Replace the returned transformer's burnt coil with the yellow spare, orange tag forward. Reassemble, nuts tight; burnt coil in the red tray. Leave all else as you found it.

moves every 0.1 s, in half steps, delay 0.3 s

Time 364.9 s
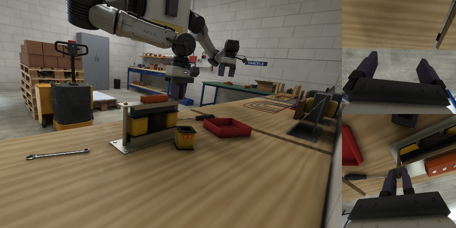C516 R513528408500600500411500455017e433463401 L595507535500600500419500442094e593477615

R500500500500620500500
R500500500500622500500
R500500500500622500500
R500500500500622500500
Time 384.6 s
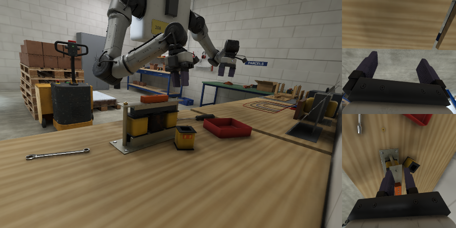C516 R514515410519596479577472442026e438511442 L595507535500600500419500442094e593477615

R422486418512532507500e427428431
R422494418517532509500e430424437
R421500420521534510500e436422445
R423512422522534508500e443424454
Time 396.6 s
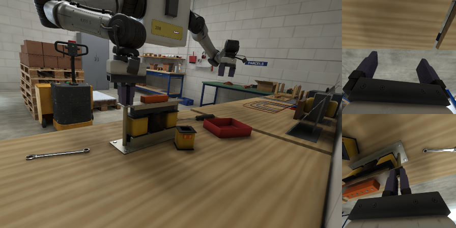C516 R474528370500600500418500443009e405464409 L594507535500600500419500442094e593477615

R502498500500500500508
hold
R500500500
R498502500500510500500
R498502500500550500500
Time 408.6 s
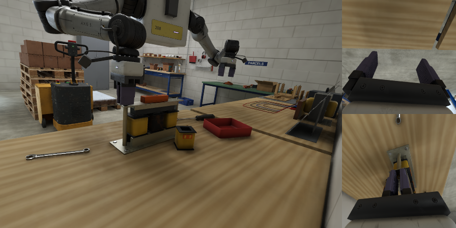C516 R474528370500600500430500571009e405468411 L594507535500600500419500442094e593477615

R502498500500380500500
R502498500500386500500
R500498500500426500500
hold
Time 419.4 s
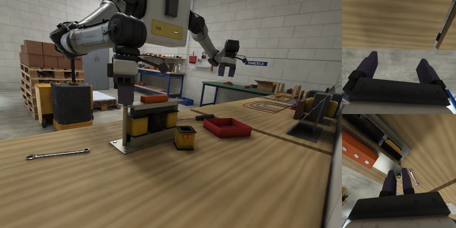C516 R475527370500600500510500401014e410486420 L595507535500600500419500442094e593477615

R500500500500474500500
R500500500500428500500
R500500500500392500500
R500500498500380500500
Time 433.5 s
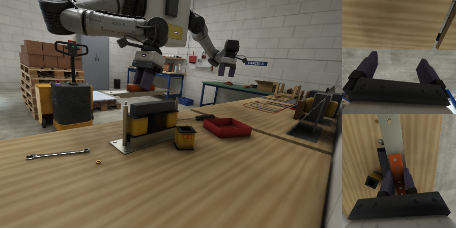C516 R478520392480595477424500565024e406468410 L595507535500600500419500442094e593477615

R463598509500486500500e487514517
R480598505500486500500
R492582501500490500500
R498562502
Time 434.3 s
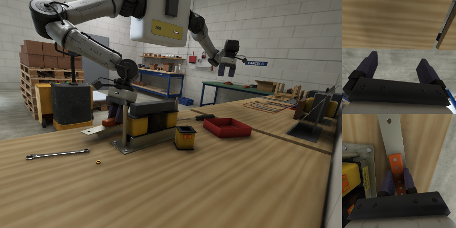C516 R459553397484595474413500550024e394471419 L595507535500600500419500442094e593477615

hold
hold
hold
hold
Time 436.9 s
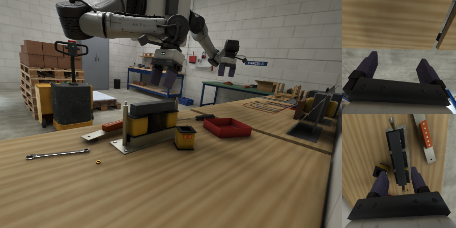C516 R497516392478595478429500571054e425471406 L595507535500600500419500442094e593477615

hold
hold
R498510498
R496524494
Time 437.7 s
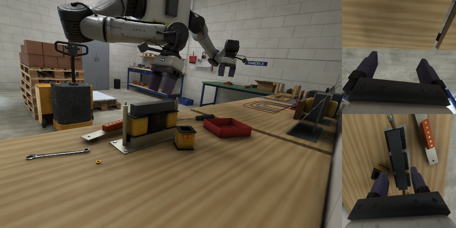C516 R496522391478595478429500570054e425473407 L595507535500600500419500442094e593477615

R492534493
R496522498
R498510498
hold
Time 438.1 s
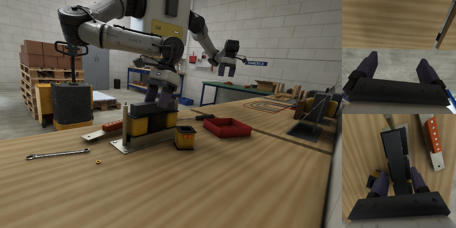C516 R494532389478595478429500570054e424475408 L595507535500600500419500442094e593477615

hold
R500500500500500500460
R500500500500500500460
R500500500500500500460
R500500500500500500460
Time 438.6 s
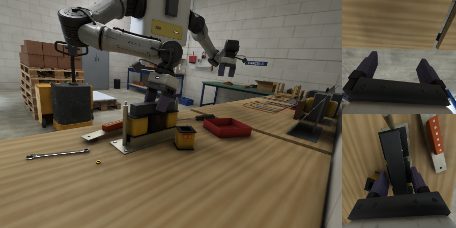C516 R493534388478595478429500570054e424476409 L595507535500600500419500442094e593477615

R500500500500500500460
R500500500500500500466
hold
hold
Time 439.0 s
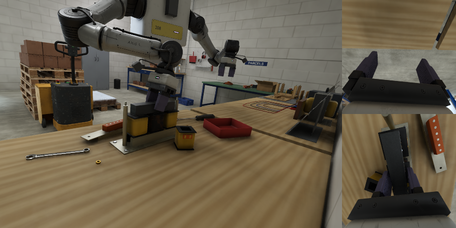C516 R493534388478595478429500570034e424476409 L595507535500600500419500442094e593477615

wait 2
R500488500
R500474500
R502446496
R503424492
R503398488
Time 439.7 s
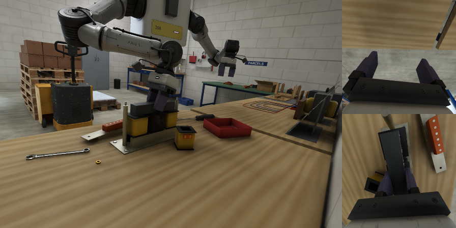C516 R493534389478595478429500570030e423476409 L595507535500600500419500442094e593477615

R501390480
R501406456
R501438434
R500490422
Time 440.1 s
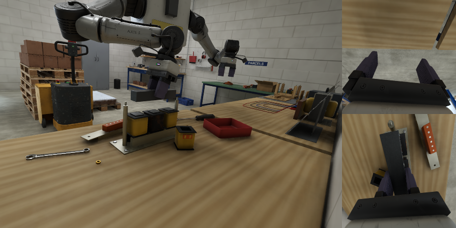C516 R493521388478595478429500570030e422471407 L595507535500600500419500442094e593477615

R500538422
R499570428
R501580434
R501582436
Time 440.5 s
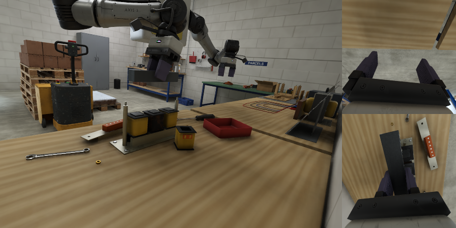C516 R493510376478595478429500570030e423465404 L595507535500600500419500442094e593477615

R500582438
R500582440
R500584444
R501586452
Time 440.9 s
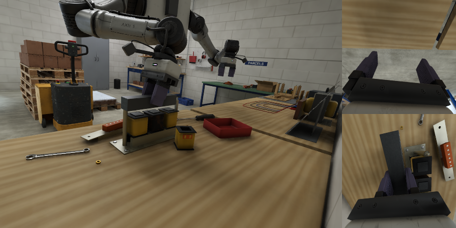C516 R493524364478595479429499570030e429470405 L595507535500600500419500442094e593477615

R501582462
R502566476
R501548490
R502528496
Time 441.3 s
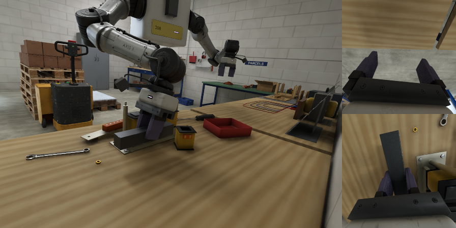C516 R492543352478595479429500571030e440476407 L595507535500600500419500442094e593477615

R502520498500500500524
R502506496
hold
hold
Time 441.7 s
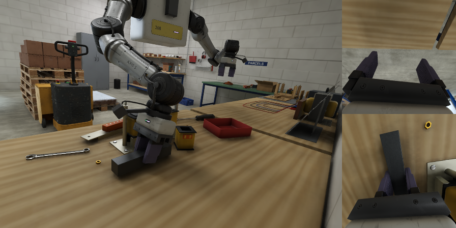C516 R492558348478595478429500571030e449480410 L595507535500600500419500442094e593477615

hold
hold
hold
hold
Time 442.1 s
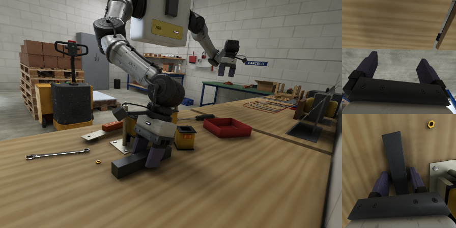C516 R493559347478595478429500571053e451480411 L595507535500600500419500442094e593477615

R500488502
R500470500500500500526
R500442498498500496500
R502422502495498488500e431468477
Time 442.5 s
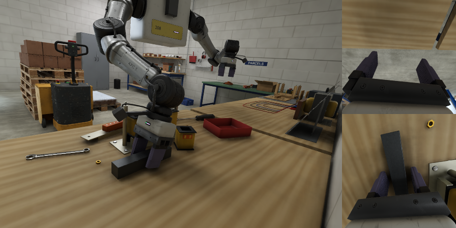C516 R493559348478595478429500571054e451481411 L595507535500600500419500442094e593477615

R505406512492496473500
R508400527489494459500
R509406549489494457500
R509420573492496465500
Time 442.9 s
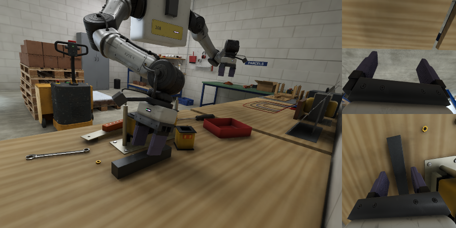C516 R493548348482596477429504570054e442477408 L595507535500600500419500442094e593477615

R509444593499498484500
R507466605506500502500
R504486613512504525500
R500498612513506541500
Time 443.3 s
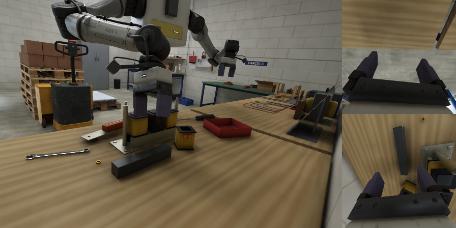C516 R494529357508595469431528566080e419471408 L594507535500600500419500442094e593477615

R501516596511506543500
R499534576508504535500
R497540544505502520500
R499534516
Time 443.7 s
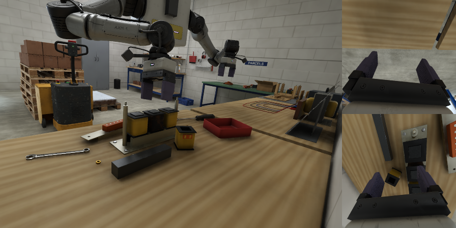C516 R495524380495597475429514569080e418471408 L594507535500600500419500442094e593477615

R500518502502500502500
hold
hold
hold
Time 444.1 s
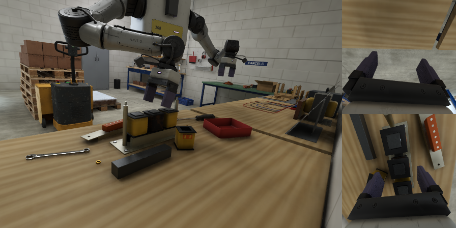C516 R495531390479595478429501571080e424476409 L595507535500600500419500442094e593477615

hold
R498512496
R494528494
R490544493
R489548491498500500500
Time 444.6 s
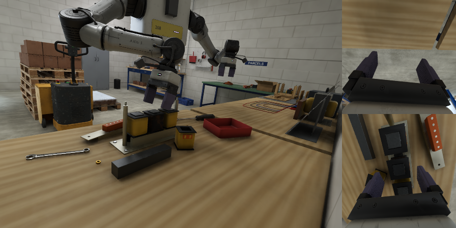C516 R495532390479595479429500571080e424476409 L595507535500600500419500442094e593477615

R491540491
R494524494
R498510498500500500500
hold
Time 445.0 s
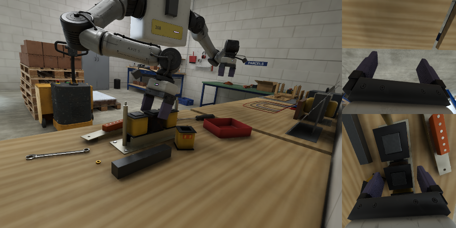C516 R493541388478595478429500571080e424479411 L595507535500600500419500442094e593477615

hold
R500500500500500500460
R500500500500500500460
R500500500500500500460
hold
R500500500500500500460
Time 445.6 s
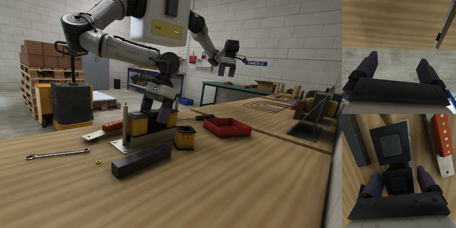C516 R492543388478595478429500571080e424480411 L595507535500600500419500442094e593477615

R500500500500500500460
R500500500500500500490
R500500500500500500490
R500500500500500500490
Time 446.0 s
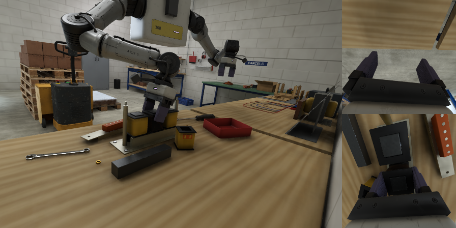C516 R492543388478595478429500571057e424480411 L595507535500600500419500442094e593477615

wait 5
R500492500
R500480500
R500462498
R500446498
R500438498e493470483
R502432498
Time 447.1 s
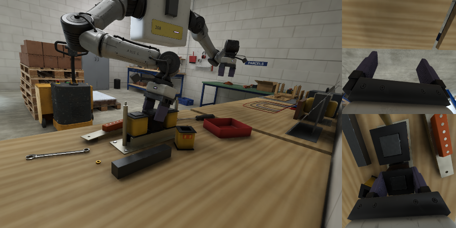C516 R492542388478595478429500571056e424479411 L595507535500600500419500442094e593477615

R502430498500494500500
R506428500500488500500
R523422510500474500500
R549418520500462500500
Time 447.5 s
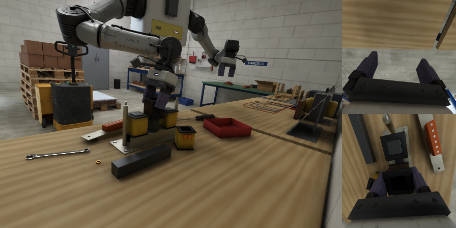C516 R492530388478595478429500571056e422474408 L595507535500600500419500442094e593477615

R578434530500456500500
R597462539500454500500
R607488546500452500500
R609504548500452500500
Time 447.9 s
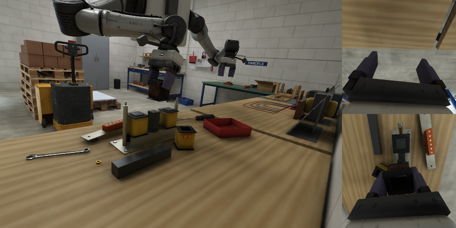C516 R497514390482595475418500557056e424468405 L594507535500600500419500442094e593477615

R607516546500452500500
R607524546500452500500
R605530546500452498500
R605532546500454498500
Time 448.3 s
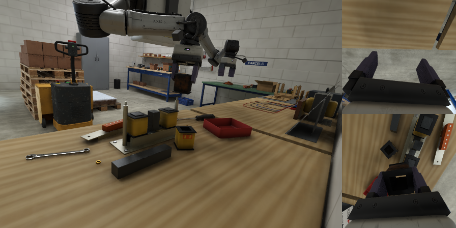C516 R518511398491595470404500527056e441469404 L595507535500600500419500442094e593477615

R605534546500454500500
R603536545500452500500
R601540545500452498500
R597544543500454498500
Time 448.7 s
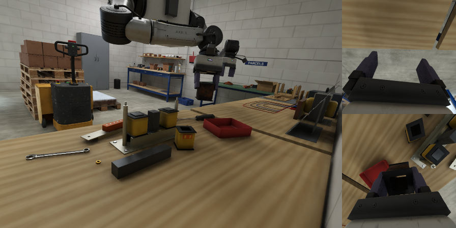C516 R540517408502595469400500492056e459472407 L594507535500600500419500442094e593477615

R585550538500458498500
R568552531500462500500
R537546517500476500500
R512534505500490500500
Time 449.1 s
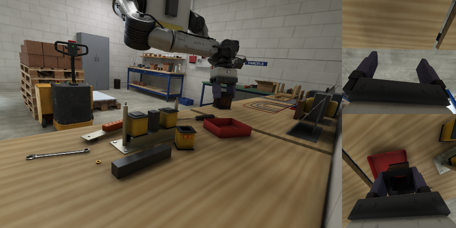C516 R559525416511595471407500463056e476474414 L595507535500600500419500442094e593477615

R500518498
R498506498
hold
hold
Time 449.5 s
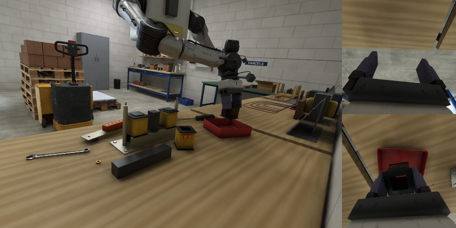C516 R571536422517595474418500443056e484476420 L595507535500600500419500442094e593477615

hold
R502506496
R502520494
R502538496
R500550500500498498500
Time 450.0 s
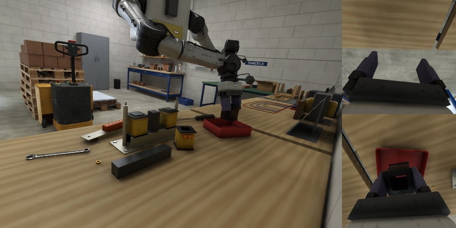C516 R571537421517595474418500443056e484477420 L595507535500600500419500442094e593477615

R500544500
R500532500500500500500
R502518498
R502514500500500500520
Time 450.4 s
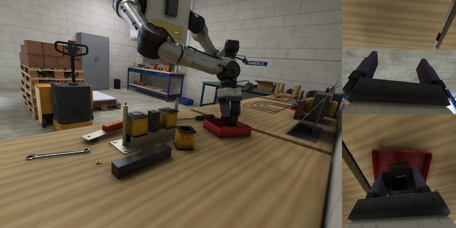C516 R571543421517595474418500443056e484480423 L594507535500600500419500442094e593477615

R500506500
hold
hold
hold
